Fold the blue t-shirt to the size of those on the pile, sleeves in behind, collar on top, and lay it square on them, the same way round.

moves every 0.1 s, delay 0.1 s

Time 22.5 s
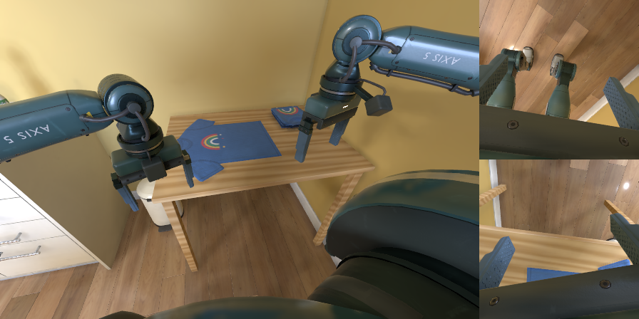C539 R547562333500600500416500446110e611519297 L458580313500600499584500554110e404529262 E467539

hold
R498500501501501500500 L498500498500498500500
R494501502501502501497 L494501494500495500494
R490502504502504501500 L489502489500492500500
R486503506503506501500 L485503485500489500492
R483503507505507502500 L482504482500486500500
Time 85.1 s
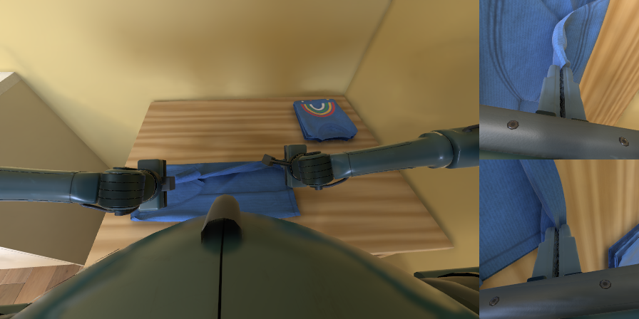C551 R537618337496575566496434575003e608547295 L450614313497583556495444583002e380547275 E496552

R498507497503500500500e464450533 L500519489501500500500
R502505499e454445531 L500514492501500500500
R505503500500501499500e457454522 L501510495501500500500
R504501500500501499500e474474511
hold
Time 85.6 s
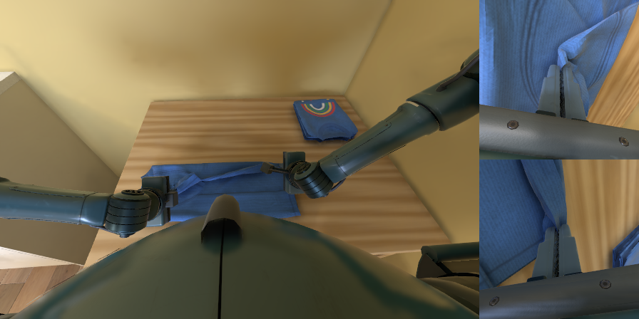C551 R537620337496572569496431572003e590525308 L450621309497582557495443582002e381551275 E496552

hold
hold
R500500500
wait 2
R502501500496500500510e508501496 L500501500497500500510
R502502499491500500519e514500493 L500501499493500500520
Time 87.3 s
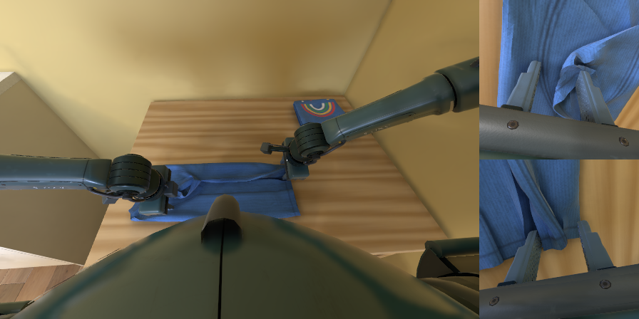C551 R538620333498595531494469595042e597522303 L450621305498597524494476597042e382545277 E496552

hold
L500500500
hold
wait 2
R500499498493500499510e500500500 L502502498493500499508
R500497496486500498520e501503500 L503503495486500499518
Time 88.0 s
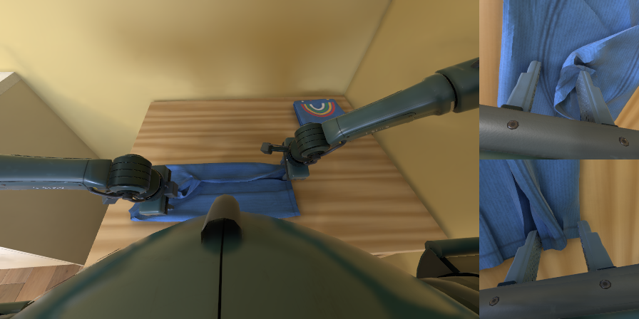C551 R538620333498595531494469595042e597522303 L450621305498597524494476597042e382545278 E496552

R499497494482500498500e503508500 L503503493483500499500
R500500492483499499517e502512501 L502503491484500499500
R500502491486499499500e502512501 L502503489490500499500
R501502490490500499500e502511500 L501502487
R501502488494500500500e505509498 L501501485
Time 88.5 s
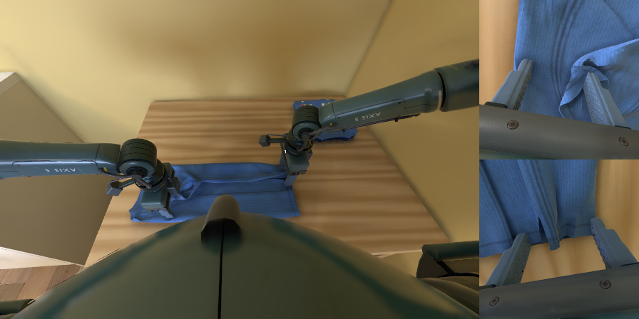C551 R538620329500600503493497600070e598527303 L452623301500600500494500600060e383544280 E496552

R501501488e506505497 L501500484
R501501488e505504497 L501500484
R501502488 L500501484
R501501488 L500500485
R501499489 L501498486
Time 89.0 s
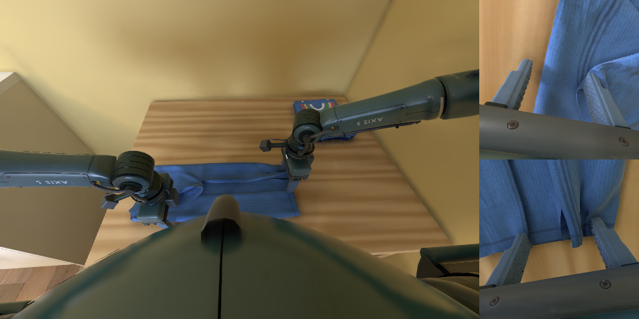C551 R539621323500600500493500600070e601529302 L452623293500600500494500600060e382545278 E496552

R501495488 L501494488
R501491489 L500489490
R501484492 L500483495
R500479496 L500479501
R500476500 L500476508
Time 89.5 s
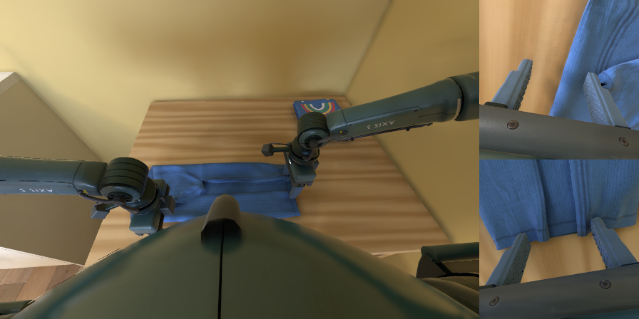C551 R539616318500600500494500600070e603526299 L452617288500600500494500600060e381542276 E496552

R500478501 L499477511
R500486501 L499485508
hold
hold
hold
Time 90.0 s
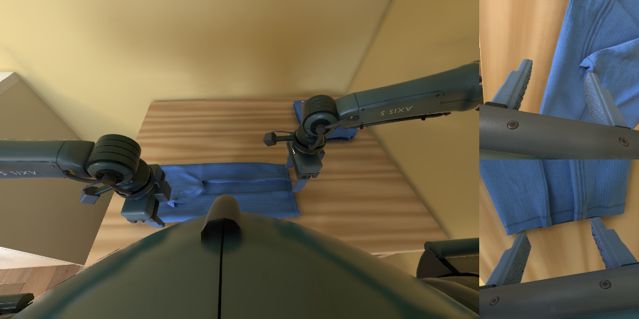C551 R539609318500600500494500600070e605523298 L452610291500600500494500600060e380539276 E496552

hold
R499500501 L500500505500501500503
L499500510500501500507
R498501501 L498500515
R498502501 L497501519500500500507
R498504501 L497501521
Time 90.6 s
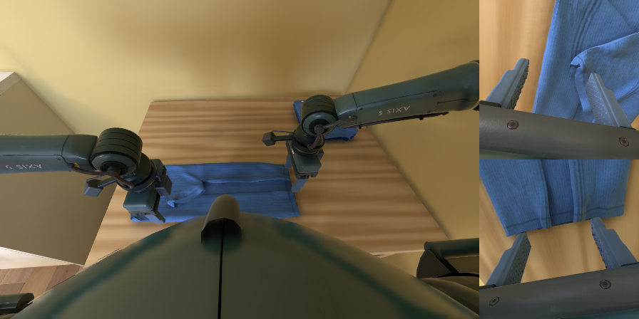C551 R538609318500600500493500600070e604523299 L451610297500600500494500600074e381539277 E496552

R498505501 L498502523500500500506e504496506
R498506501 L498502523
R497506501500501499500 L498503522
R497508500 L497506522
R497509499500500500500 L498509522500500500505
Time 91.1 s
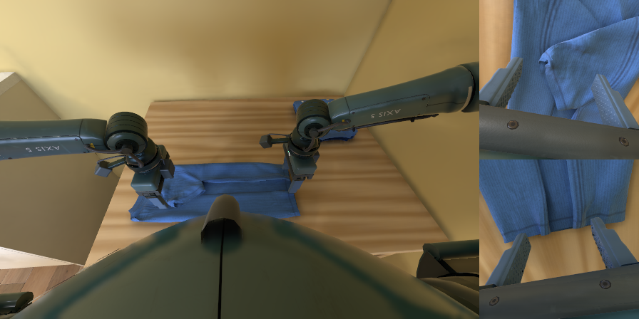C551 R537612319501600500494500600070e602525301 L450612309500600500495500600080e383539280 E496552

R498511499 L499513520
R498513500e495504504 L499517517
R499515500e495504504 L499519510
R500516500 L499518504
R500514500 L500514501
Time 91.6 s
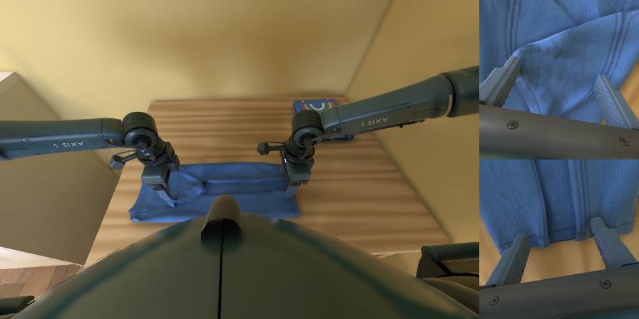C551 R536619319500600500494500600070e600528302 L449620316500600500495500600085e386542283 E496552

R500511500 L500511500
R500506500 L500506500
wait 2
L500500500
R500501500 L500501500
hold
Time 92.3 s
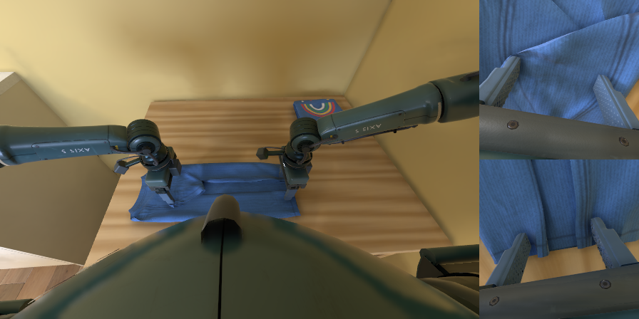C551 R536622319500600500494500600070e599530303 L449623316500600500495500600085e386544283 E496552

R500502500 L500502500
L500502500
R500502500 L500502500
L500502500
R500502500 L500502500
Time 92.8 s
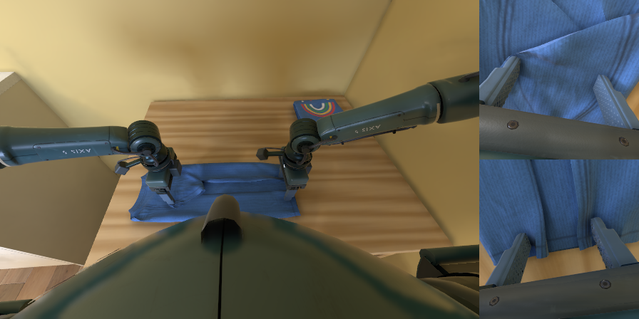C551 R536623319500600500494500600070e599530303 L449624316500600500495500600085e387544283 E496552

L500502500
R500502500 L500502500
hold
hold
hold
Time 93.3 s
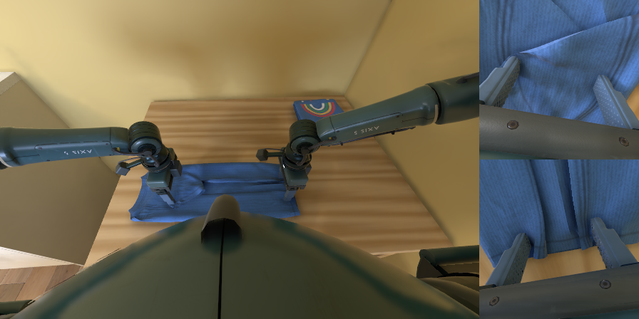C551 R536624319500600500494500600070e599530303 L449624316500600500495500600085e387545284 E496552

hold
R497501500 L498501500
R493501500 L493502499
R489501500500500500504 L489502499
R488501500 L486501499
R488501501 L486501499
R489501501 L487502499
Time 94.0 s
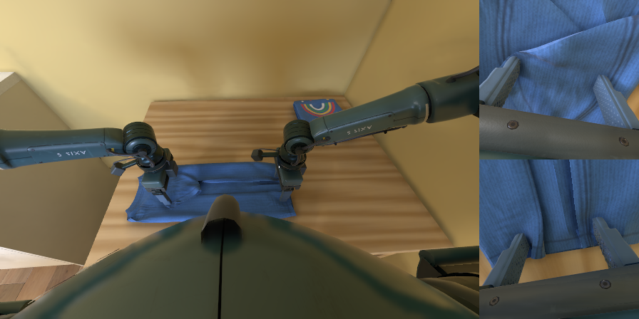C551 R532624319501600500494500600074e595531306 L445624316500600500494500600085e384544280 E496552

R488501501499500500504 L487502499
R488501500 L487502499
R488502500 L487502499
R489502500 L487502499
R489501501500500500504 L487502499
